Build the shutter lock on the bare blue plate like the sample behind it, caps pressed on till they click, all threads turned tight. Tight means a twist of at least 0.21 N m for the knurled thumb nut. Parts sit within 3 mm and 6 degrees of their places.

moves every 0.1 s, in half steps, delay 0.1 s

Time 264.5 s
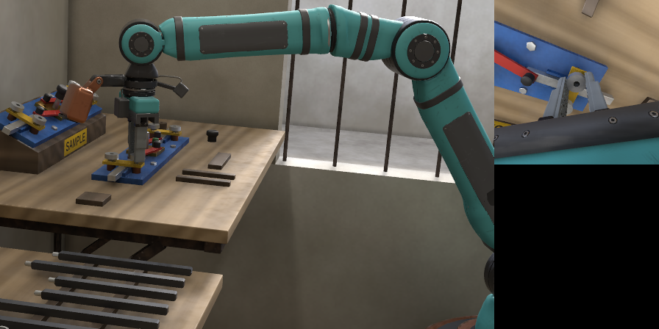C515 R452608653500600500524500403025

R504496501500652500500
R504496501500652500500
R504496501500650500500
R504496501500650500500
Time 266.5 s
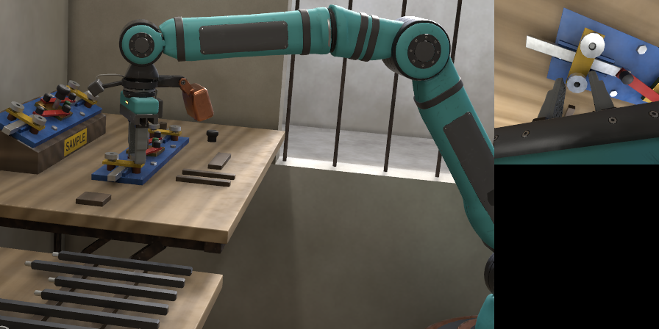C515 R452609653500600500456500590035

R504496501500370500500
R502496501500354500500
R502498501500350500500
R502496501500348500500
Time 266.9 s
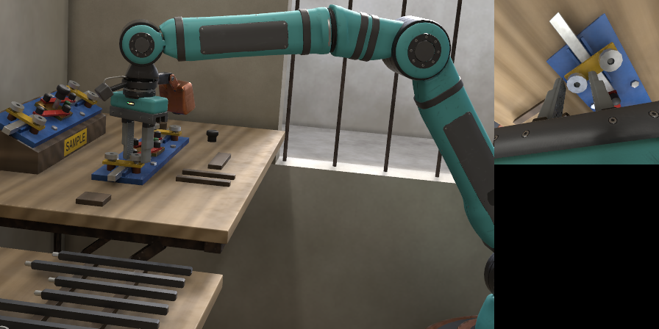C515 R452609653500600500407500537035

R502498501500348500500
R504496501499348502500
R503496503499350502500
R503496503499350502500
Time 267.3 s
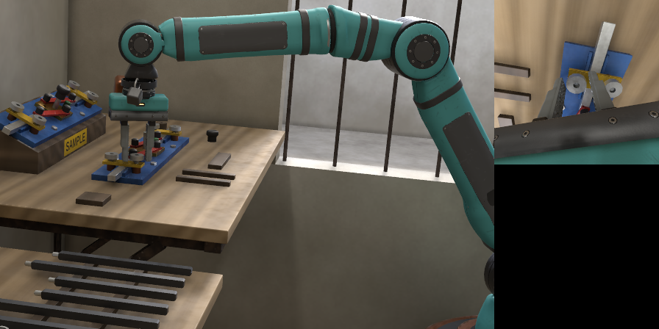C515 R452609653500600500411500455035

R501496502499348502500
R502498501500348500500
R502498501499348502500
R502498501499350502500
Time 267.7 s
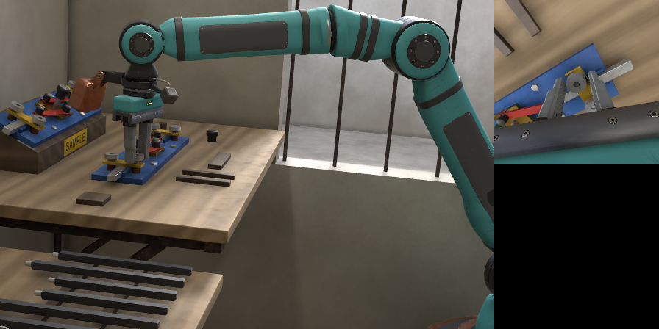C515 R452609653500600500474500404035

R502496501499350502500
R503496503500350500500
R504496501500348500500
R503496503500348500500
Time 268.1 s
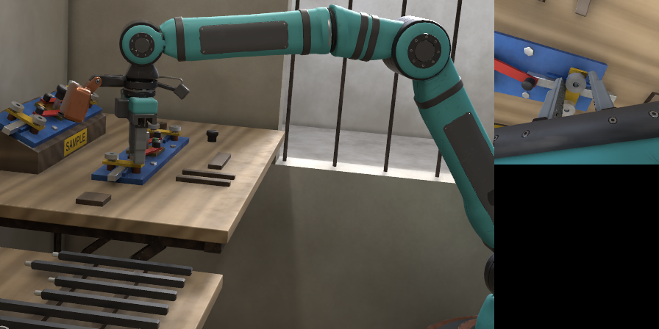C515 R452609653500600500554500416035

R502496501500348500500
R501496502500348500500
R502496501500350500500
R501498502500350500500
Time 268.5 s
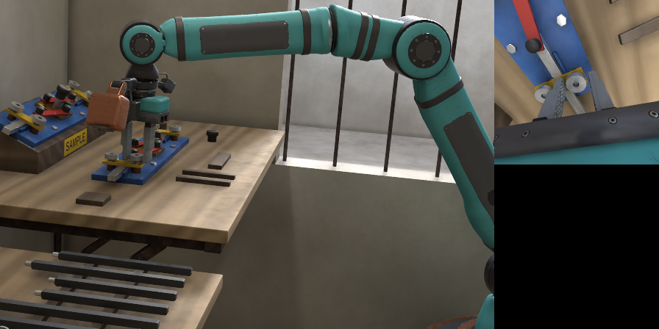C515 R452609653500600500599500484035

R502496501500350500500
R502496501500348500500
R502496501501348498500
R504496501501356498500
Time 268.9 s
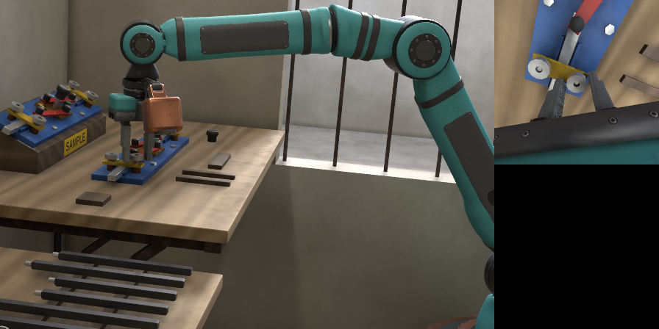C515 R452609653499600500578501563035

R501498502501396498500
R502498501500442500500
R502498501500478500500
hold
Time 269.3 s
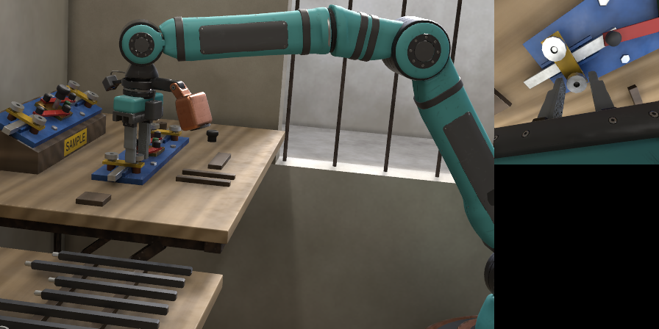C515 R452609653500600500542500591035

hold
hold
R501496502500548500465
R501496502500594500500
R502496501500634500500
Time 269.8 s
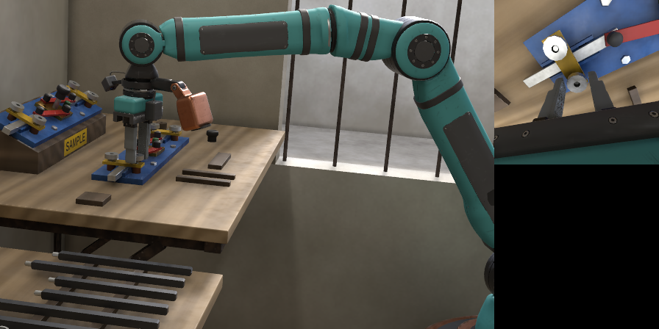C515 R452609653500600500550500586026

R502496501500648500500
R502496501499650502500
R502496501499652502500
R502496501500652500500
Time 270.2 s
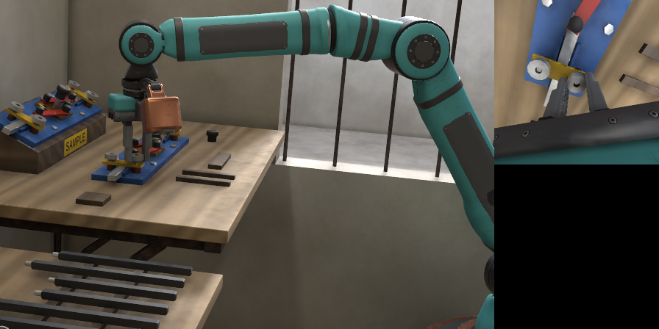C515 R452609653500600500597500524025

R502496501500652500500
R504496501500652500500
R504496501500650500500
R504496501500650500500
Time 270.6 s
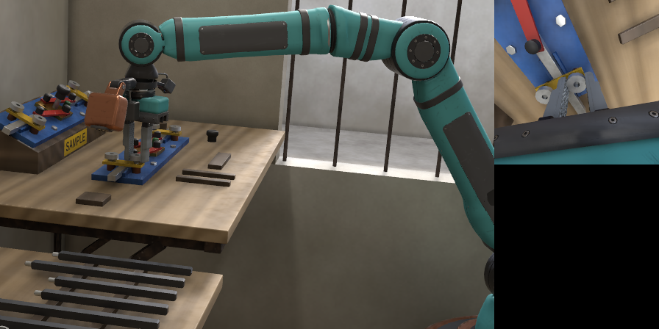C515 R452609653500600500583500444025

R504496501500650500500
R504496501500652500500
R504496501500652500500
R504496501500652500500
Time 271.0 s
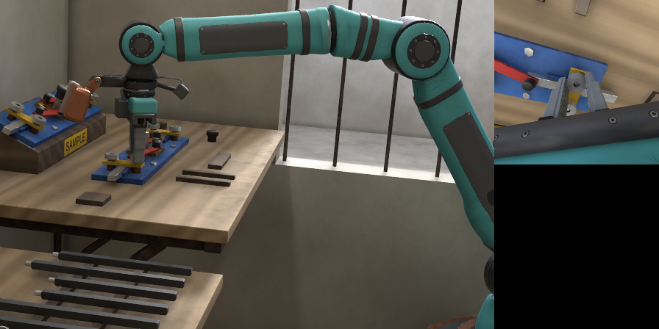C515 R452609653500600500514500401025

R504496501500652500500
R504496501500652500500
R504494501500650500500
R504494501500650500500
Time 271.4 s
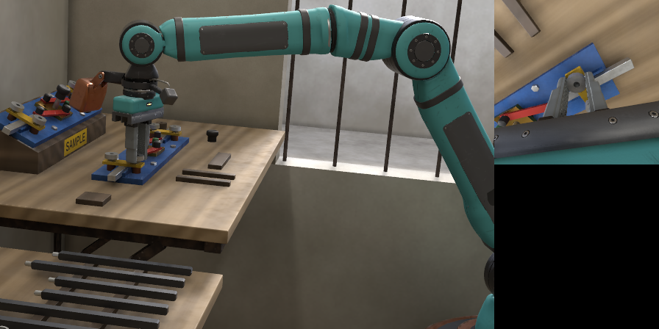C515 R452609653500600500435500424025

R502494501500650500500
R502494501500652500500
R502494501500652500500
R502494501500652500500
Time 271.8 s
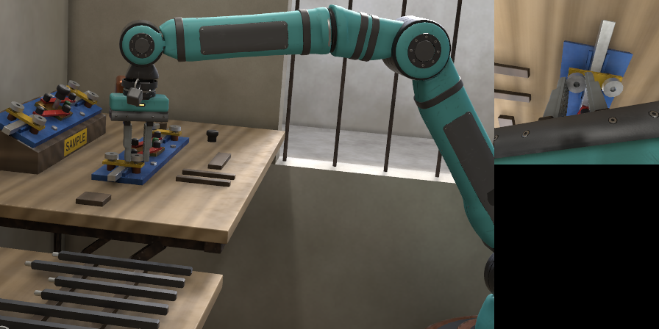C515 R452609653500600500400500497025

R502494501498652499500
R502494501498652499500
R502494501498644499500
R502496501500604500500
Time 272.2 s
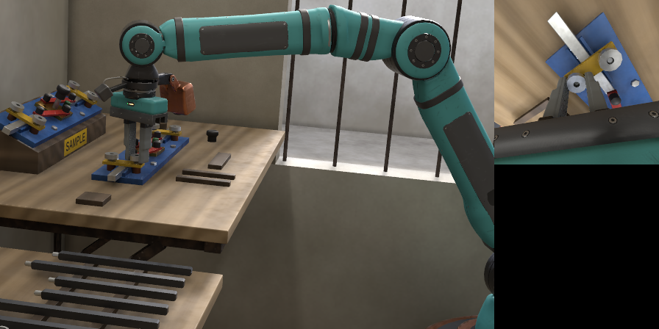C515 R452609653500600500431500572025

R502496501500558500510
hold
hold
hold
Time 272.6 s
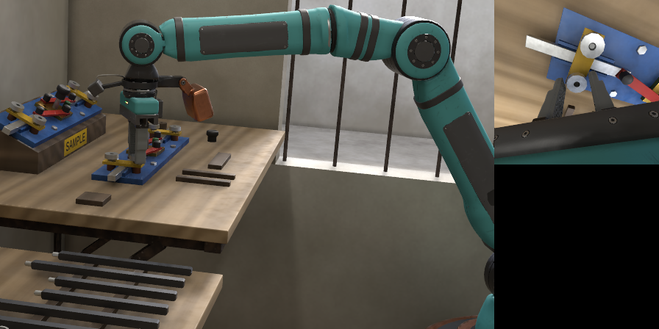C515 R452609653500600501460500592035

R502498501498492499500
R504498501500454500500
R504498501499408502500
R504498501499372502500
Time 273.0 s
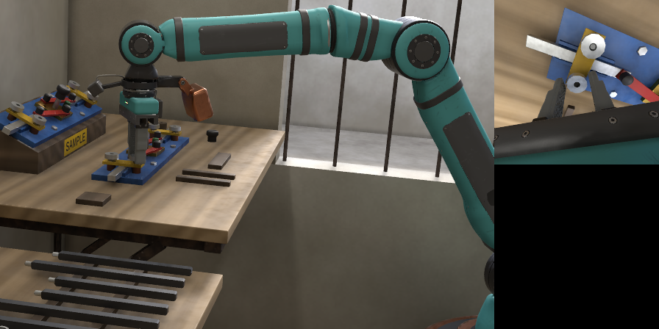C515 R452609653500600500451500587035

R502496501500354500500
R502496501500350500500
R502496501500348500500
R502496501499348502500
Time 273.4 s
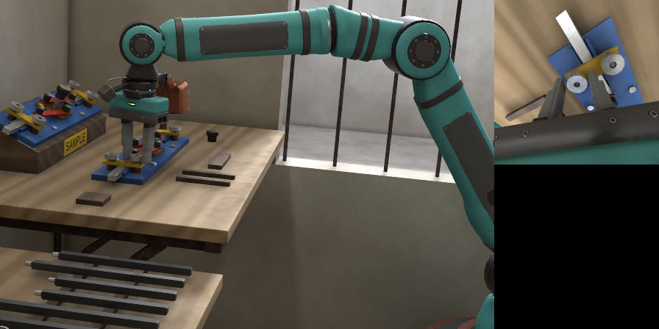C515 R452609653500600500404500527035

R501496502499348502500
R501496502499350502500
R503498503499350502500
R504498501499350502500
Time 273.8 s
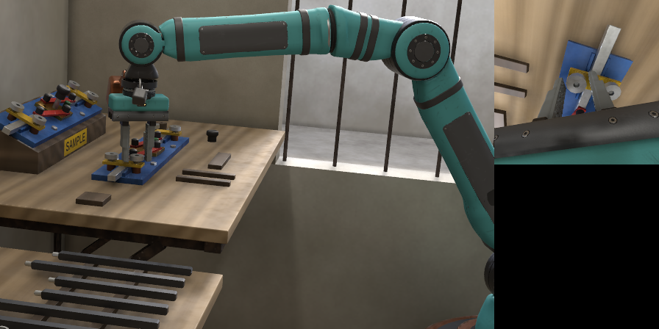C515 R452609653500600500416500446035

R504496501499348502500
R502496501499348502500
R502496501500348500500
R502496501500350500500
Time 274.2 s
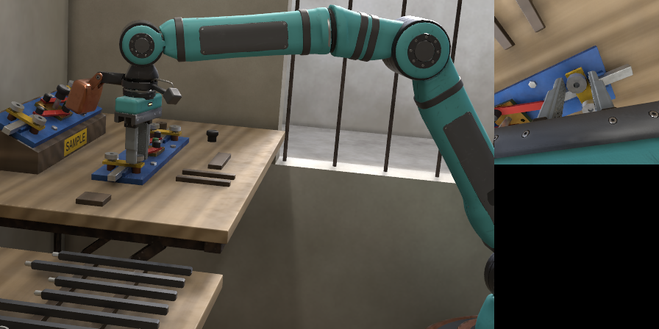C515 R452609653500600500484500401035

R502496501500350500500
R501496502499350502500
R501498502499348502500
R503498503499348502500
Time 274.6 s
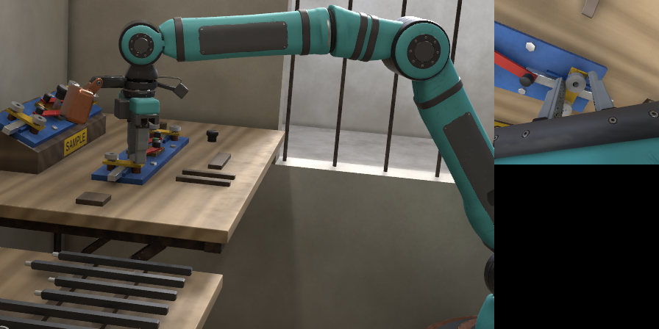C515 R452609653500600500562500422035

R504498501500348500500
R504496501500348500500
R502496501500350500500
R502496501500350500500
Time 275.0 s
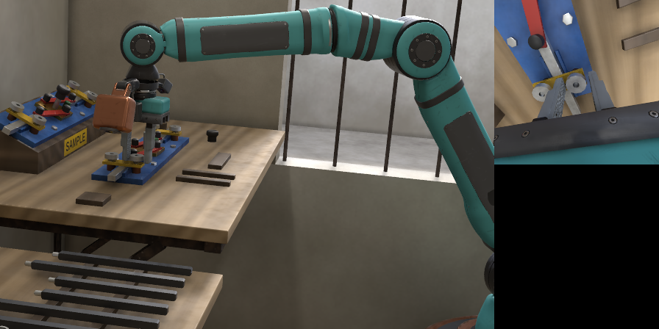C515 R452609653499600500600501494035

R501496502501350498500
R502496501501348498500
R501496502500356500500
R502498501500394500500
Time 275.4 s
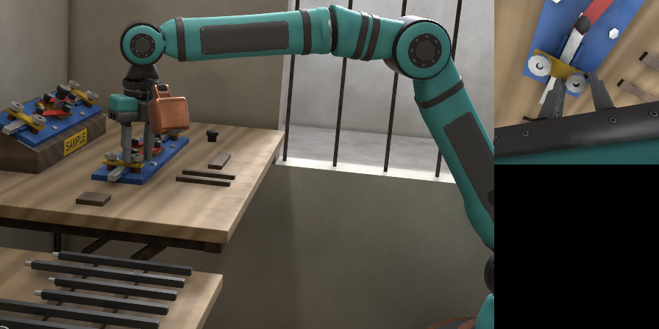C515 R452609653500600500571500570035

hold
hold
R502496501
hold
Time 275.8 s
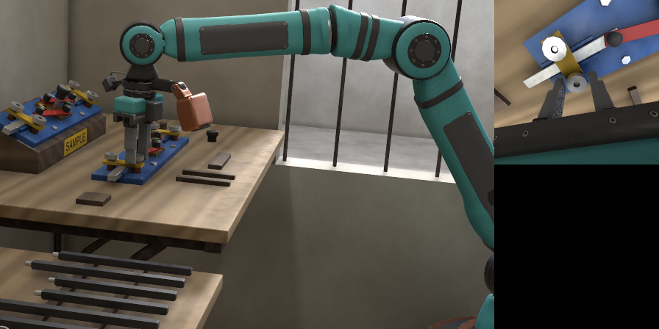C515 R452609653500600500542500591035

hold
hold
R502498501500546500465
R502498501500592500500
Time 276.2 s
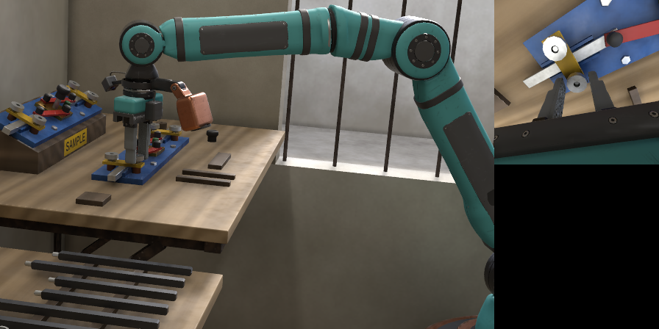C515 R452609653500600500545500589029

R502498501500634500500
R502496501500648500500
R502496501500650500500
R501496502499652502500
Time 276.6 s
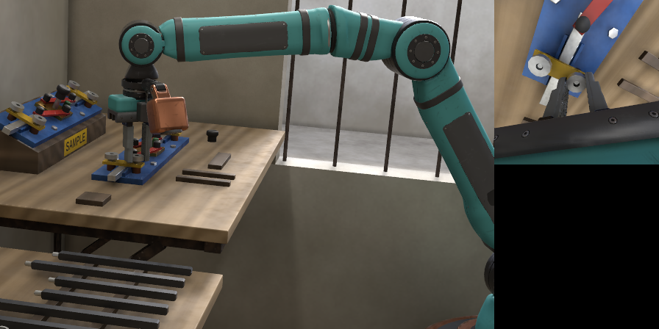C515 R452609653500600500594500534025

R501496502499652502500
R502496501499652502500
R504496501499650502500
R504496501499650502500
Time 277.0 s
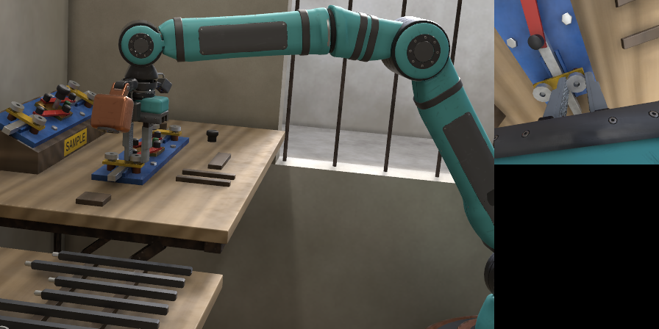C515 R452609653500600500588500453025

R504496501499650502500
R504496501500652500500
R504496501500652500500
R504496501500652500500
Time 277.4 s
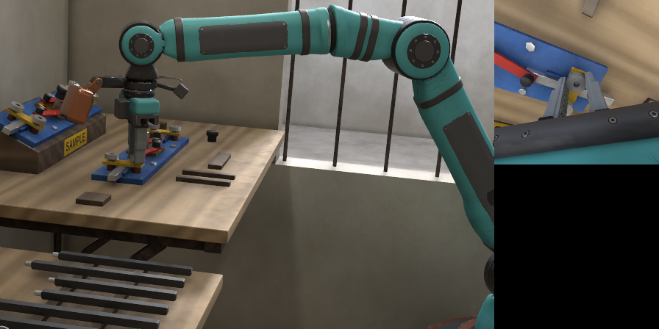C515 R452609653500600500524500403025

R504496501500652500500
R504496501500652500500
R504496501500652500500
R504496501500650500500
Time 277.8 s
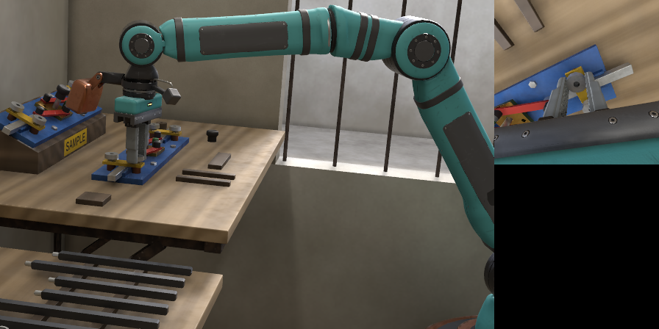C515 R452609653500600500444500417025

R504496499500650500500
R504496499500650500500
R504496499500652500500
R502496499498652499500
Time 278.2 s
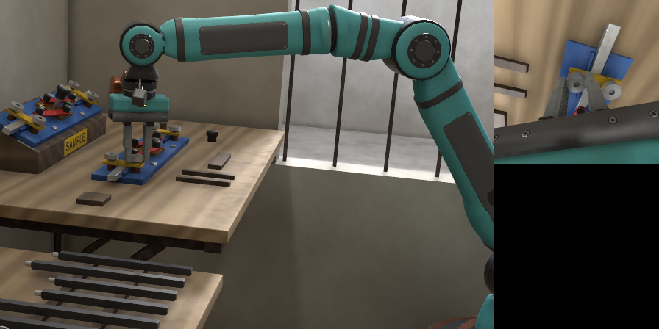C515 R452609653500600500401500486025

R502496499498652499500
R502496501498650499500
R502496501498650499500
R502496501498644499500
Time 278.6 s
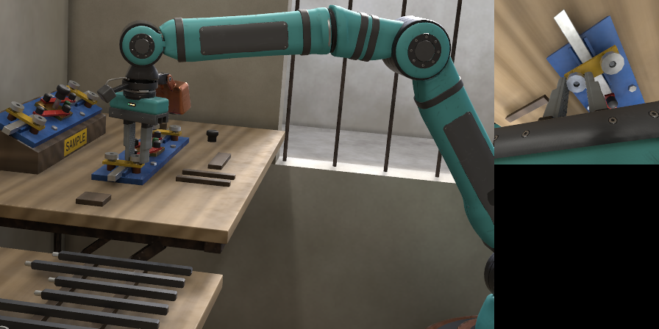C515 R452609653500600500423500564025

R502496499500606500500
R502496499500560500510
hold
R502498501
